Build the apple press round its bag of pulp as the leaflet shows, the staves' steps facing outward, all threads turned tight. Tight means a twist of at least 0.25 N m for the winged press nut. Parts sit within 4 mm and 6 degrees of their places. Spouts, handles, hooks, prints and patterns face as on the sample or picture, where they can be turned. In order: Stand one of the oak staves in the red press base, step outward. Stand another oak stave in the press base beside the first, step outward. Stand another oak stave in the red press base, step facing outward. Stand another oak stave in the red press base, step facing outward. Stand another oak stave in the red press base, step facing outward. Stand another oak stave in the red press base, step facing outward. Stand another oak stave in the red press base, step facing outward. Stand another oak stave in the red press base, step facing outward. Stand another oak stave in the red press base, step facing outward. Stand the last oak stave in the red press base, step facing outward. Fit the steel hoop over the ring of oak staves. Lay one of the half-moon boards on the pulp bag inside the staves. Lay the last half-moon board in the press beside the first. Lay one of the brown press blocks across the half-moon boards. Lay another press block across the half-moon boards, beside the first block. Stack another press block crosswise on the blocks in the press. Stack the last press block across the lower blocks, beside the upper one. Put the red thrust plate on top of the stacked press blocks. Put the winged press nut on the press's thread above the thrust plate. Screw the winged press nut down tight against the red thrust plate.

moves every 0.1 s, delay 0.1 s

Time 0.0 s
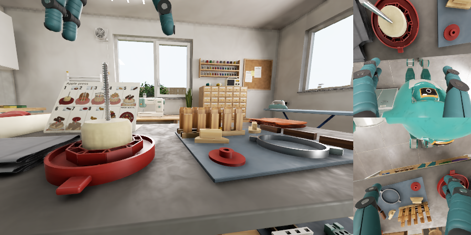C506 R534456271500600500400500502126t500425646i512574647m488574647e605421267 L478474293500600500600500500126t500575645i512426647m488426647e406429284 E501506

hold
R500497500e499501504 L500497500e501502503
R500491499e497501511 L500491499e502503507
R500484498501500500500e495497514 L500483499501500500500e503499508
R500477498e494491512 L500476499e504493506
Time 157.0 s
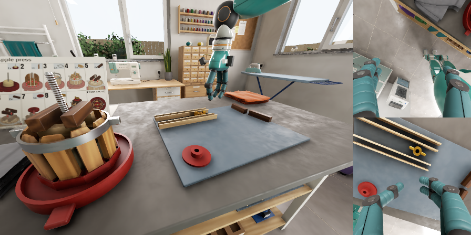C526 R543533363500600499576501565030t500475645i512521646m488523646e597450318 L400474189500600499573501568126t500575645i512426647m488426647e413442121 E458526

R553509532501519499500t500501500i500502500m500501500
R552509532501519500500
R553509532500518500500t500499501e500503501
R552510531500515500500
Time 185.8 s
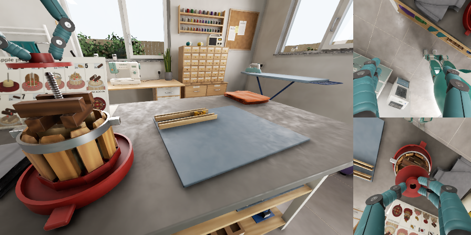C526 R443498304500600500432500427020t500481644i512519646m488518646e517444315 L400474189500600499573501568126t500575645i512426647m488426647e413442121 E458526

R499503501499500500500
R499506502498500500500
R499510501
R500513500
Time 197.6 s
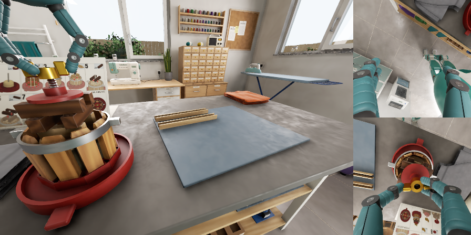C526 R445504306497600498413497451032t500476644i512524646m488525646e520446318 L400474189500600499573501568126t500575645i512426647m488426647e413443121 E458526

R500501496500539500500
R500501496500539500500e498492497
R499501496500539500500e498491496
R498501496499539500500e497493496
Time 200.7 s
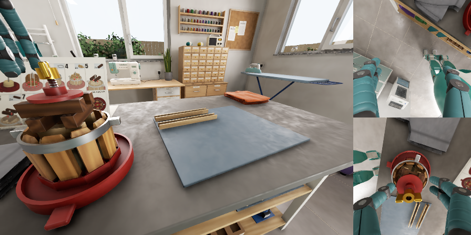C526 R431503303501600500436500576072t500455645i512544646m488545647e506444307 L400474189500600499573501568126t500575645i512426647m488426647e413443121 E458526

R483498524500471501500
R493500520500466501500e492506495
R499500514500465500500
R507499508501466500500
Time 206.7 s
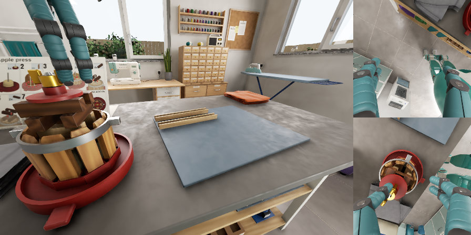C526 R458506297500600501573500432076t500451646i512544646m488544647e527451323 L400474189500600499573501568126t500575645i512426647m488426647e413442121 E458526

R490500478t500506500
R488500485
R490500492t500504499
R494500497e495497496
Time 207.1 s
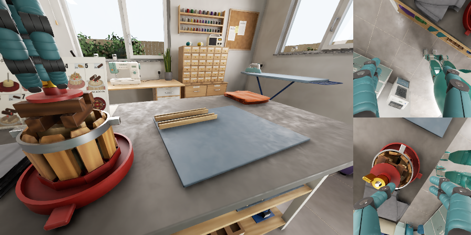C526 R454506291500600500573500431070t500457646i512544646m488544647e522451321 L400474189500600499573501568126t500575645i512426647m488426647e413442121 E458526

hold
Rt500499500
Rt500497500
hold
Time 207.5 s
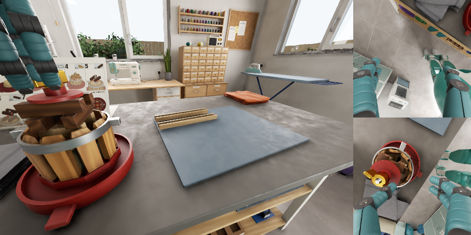C526 R453506290500600500573500432069t500458645i512544646m488544647e521451320 L400474189500600499573501568126t500575645i512426647m488426647e413443121 E458526

Rt500496500
R498501504t500508500i500491500m500492500
R494502510500499500500t500512500i500488500m500488500
R491502514500498500500t500512500i500488500m500488500
R490502515500498499500t500511500i500488500m500488500
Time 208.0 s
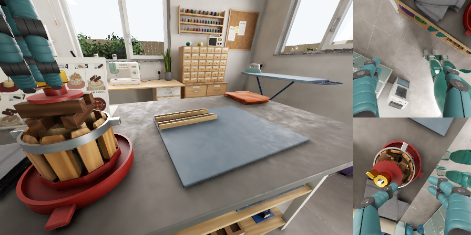C526 R452507293500600500574500432052t500468645i512536646m488537647e521452320 L400474189500600499573501568126t500575645i512426647m488426647e413443121 E458526

R490502515500498499500t500511501i500489501m500488500
R490502515t500510501i500489500m500488500
R490503517500499500500i500489500m500488500
R490504518500499500500t500501502i500488500m500488500
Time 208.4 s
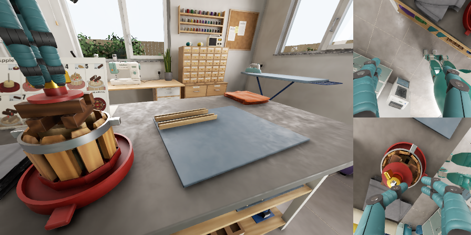C526 R448507298501600500576499434019t500488643i512524647m488524647e518453319 L400474189500600499573501568126t500575645i512426647m488426647e413443121 E458526

R490504519500499500500t500500501i500494499m500494499
R489504520501499500500t500506498i500487495m500487495
R491503518t500484507i500497500m500497500
R495505510t500477510
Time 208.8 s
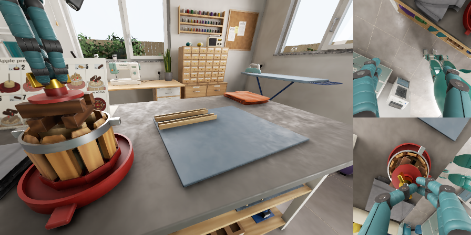C526 R444507304501600500577499436000t500506635i512512644m488513645e516454318 L400474189500600499573501568126t500575645i512426647m488426647e413443121 E458526

R497504507t500470513
R497505506500500500500t500466514i500500501
Rt500463514
Rt500459514
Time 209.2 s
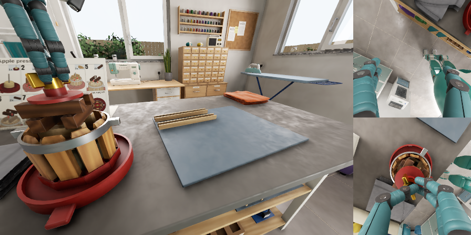C526 R444507305501600499578499437000t500504636i512513647m488514647e516454319 L400474189500600499573501568126t500575645i512426647m488426647e412443122 E458526

Rt500456514
R494507507t500452513
Rt500450512
Rt500448511
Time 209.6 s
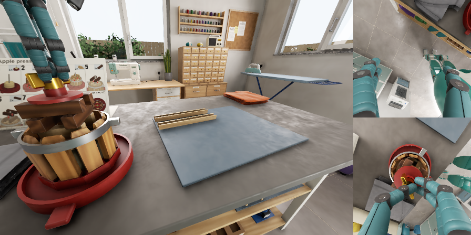C526 R445506304501600499578498437000t500501639i512513647m488513647e516454319 L400474189500600499573501568126t500575645i512426647m488426647e412443122 E458526

hold
hold
hold
R491509509501509501500
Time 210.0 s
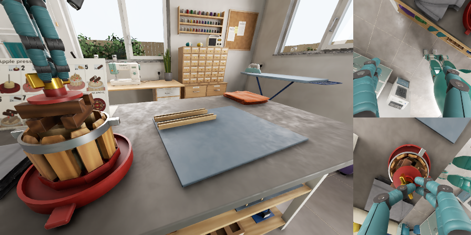C526 R445506304501600499578498437000t500499639i512513647m488513647e516454319 L400474189500600499573501568126t500575645i512426647m488426647e412443122 E458526

R492509509501518500500e499498500
R492509509501528500500e499497499
R493509509501535500500
R494509509501539500500
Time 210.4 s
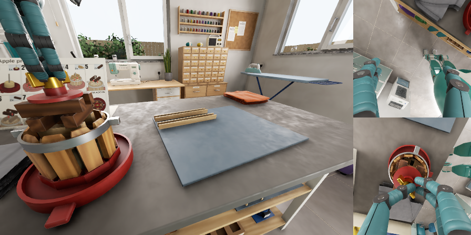C526 R445506303501600499552498414000t500498639i512513647m488513647e516452319 L400474189500600500573501568126t500575645i512426647m488426647e412443122 E458526

R494510510501540500500
R495510511502540500500
R496510511501539500500e500498500
R496510512501536499500e500497499
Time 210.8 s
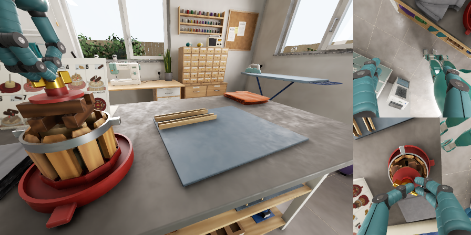C526 R445506302500600499499499400001t500495641i512513647m488513647e517451319 L400474189500600500573500568126t500575645i512426647m488426647e412443122 E458526

R498511513501531499500
R499511514501526499500
R498511514501522500500
R499512513501518499500t500461507m500496499
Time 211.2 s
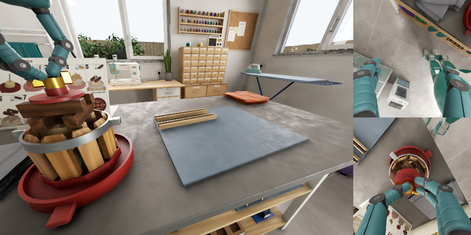C526 R444505302500600499463500407009t500488643i512513647m488516648e516449318 L400474189500600500573500568126t500575645i512426647m488426647e412443122 E458526

R500512513501514499500
R501512513500509499500t500462507m500495498
Rt500463507
Rm500495498
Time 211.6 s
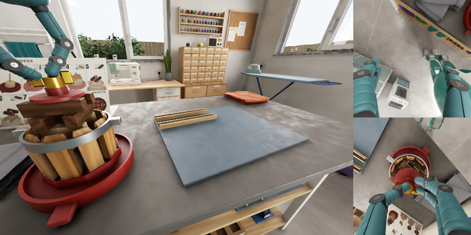C526 R444505301501600499453500412010t500488644i512513647m488515648e516449318 L400474189500600500573500568126t500575645i512426647m488426647e413443122 E458526

R502513514t500464507m500494498
Rm500494497
R502513514501504500500m500493497
R502513514500507500500t500465507
R502513514500508499500
R502513513500508499500m500492497
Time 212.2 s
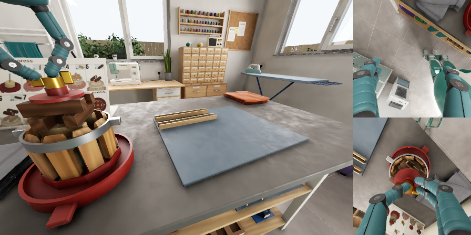C526 R444505301500600499448500415009t500488644i512513647m488515647e516449318 L400474189500600500573500568126t500575645i512426647m488426647e413443122 E458526

Rt500466507m500492496
Rm500491496
Rt500467507
hold
Rm500490496
R503513514500505499500t500468507
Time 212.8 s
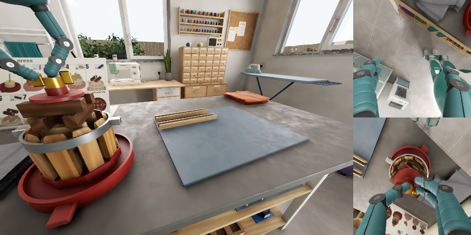C526 R443505301500600499445500416009t500488644i512513647m488515647e516449317 L400474189500600500573500568126t500575645i512426647m488426647e413443122 E458526

R503513513500507499500m500490495
R503513513501508499500m500489495
R504513513501508499500t500469507
hold
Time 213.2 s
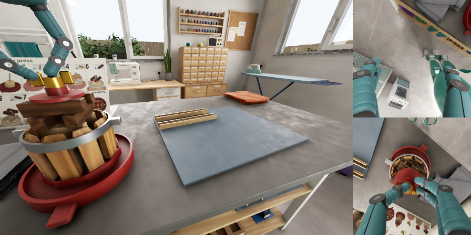C526 R443505301500600500439500421009t500488643i512513647m488515647e516449317 L400474189500600500573500568126t500575645i512426647m488426647e413443122 E458526

Rm500488495
Rt500470508
hold
R504512513t500465506i500505500m500492495
R502509509500502500500t500454503i500513500m500501496
R501505505500501500500t500449501i500515500m500506496e501498500
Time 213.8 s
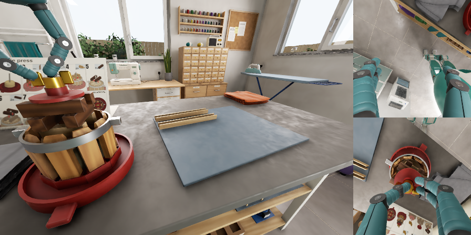C526 R443505301500600500439500421013t500486644i512517647m488515646e516448317 L400474189500600500573500568126t500575645i512426647m488426647e413443122 E458526

R501503504t500450500i500512500m500510497
R503501506500500499500t500458499m500512499
R501494502499498500500t500501499m500508500
R500488499500496500500t500524501m500506501
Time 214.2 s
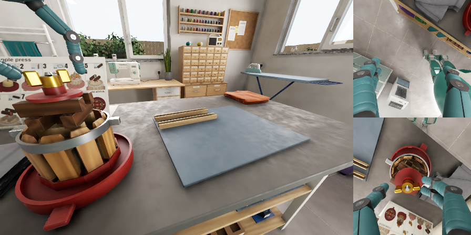C526 R443504301501600500440501420070t500440645i512528647m488527643e516447315 L400474189500600499573501568126t500575645i512426647m488426647e413442121 E458526

R500489499500490500500t500528500m500503502
R501494503500484500500t500519499m500501503
R501498506500482500500t500510499
R501499507499481500500
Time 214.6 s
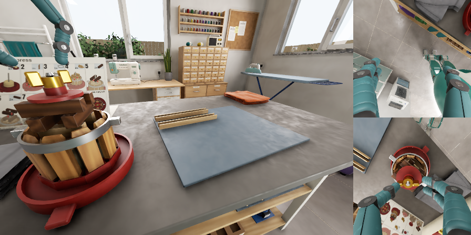C526 R443500302500600501457501410044t500468646i512529647m488530646e516446316 L400474189500600499573501568126t500575645i512426647m488426647e413442121 E458526

R502501506500481500500
R502503506500481500500m500499500
R501505504500483500500
R501508503500485500500e501502502
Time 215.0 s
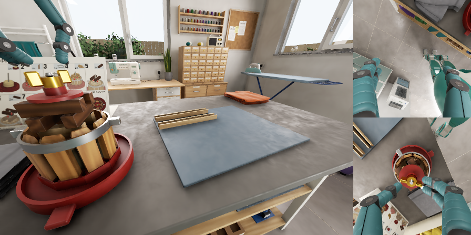C526 R444500304500600500483500401042t500470646i512529647m488529647e517448317 L400474189500600499573501568126t500575645i512426647m488426647e413443121 E458526

R500511502500490500500
R500512501500495500500
R500513500
R500515501500500499500
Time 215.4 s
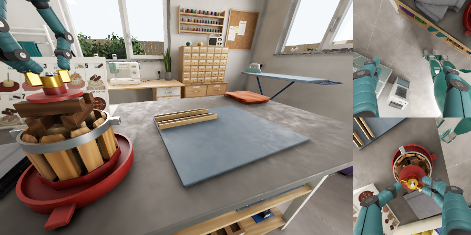C526 R444503304499600500494500400041t500470646i512529647m488528645e518449318 L400474189500600500573501568126t500575645i512426647m488426647e413443121 E458526

R500517502
R500512501m500501501
R500503500
hold
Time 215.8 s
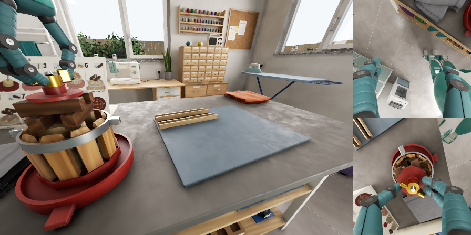C526 R444507305500600500493500400042t500470646i512529647m488530647e518451318 L400474189500600499573501568126t500575645i512426647m488426647e413442121 E458526

Rm500499500
hold
hold
hold
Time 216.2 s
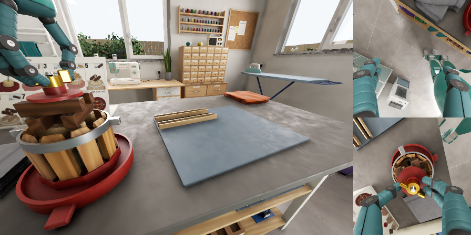C526 R444508305500600500493500400042t500470646i512529647m488530647e517451318 L400474189500600499573501568126t500575645i512426647m488426647e413442121 E458526

R500501499
hold
hold
hold
R500501500500494500500t500509500i500491500m500491500
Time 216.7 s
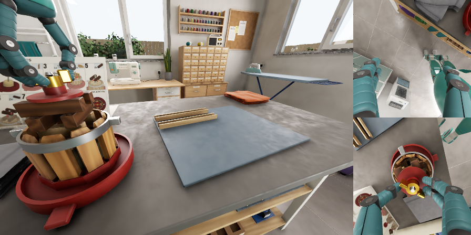C526 R444508304500600500493500400042t500470646i512529647m488529647e517451318 L400474189500600499573501568126t500575645i512426647m488426647e413442121 E458526

R500501500500488500500t500512500i500488500m500488500
R500501501499485500500t500512500i500488500m500487500
R500501501499486500500t500505499i500497499m500496499
R500501500500492500500t500514493i500492496m500490495
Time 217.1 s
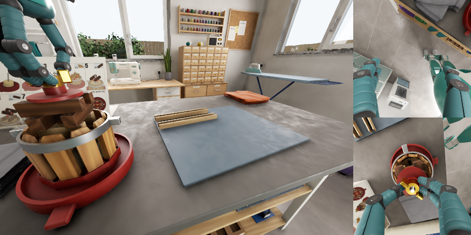C526 R444508305500600499513499401022t500480646i512518647m488520647e517452318 L400474189500600499573501568126t500575645i512426647m488426647e413442121 E458526

Rt500524487i500485492m500482491
Rt500520490i500487494m500485493
Rm500484494
R500498498500500500500t500520490i500494498m500481493
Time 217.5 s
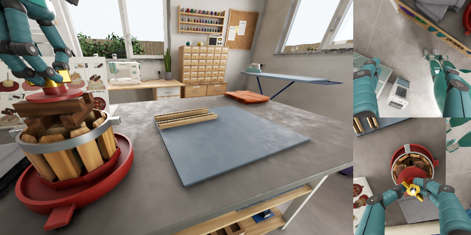C526 R444508305500600500515500401014t500483644i512509642m488519645e517452318 L400474189500600499573501568126t500575645i512426647m488426647e413442121 E458526

Rt500523488i500492497m500479492
hold
Rt500526487i500489496m500476491
R500498498500501500500
R500498498500506500500
R500499498500513500500m500476490
R500499497500518500500
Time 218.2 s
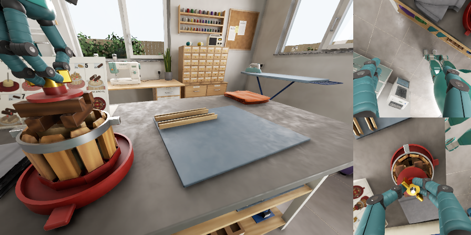C526 R444508305500600500506500400013t500483644i512508643m488519646e517452318 L400474189500600499573501568126t500575645i512426647m488426647e413442121 E458526

R499499497500521500500e499494498
R499499497500523500500
R499499497500523500500
R499499497500521500500
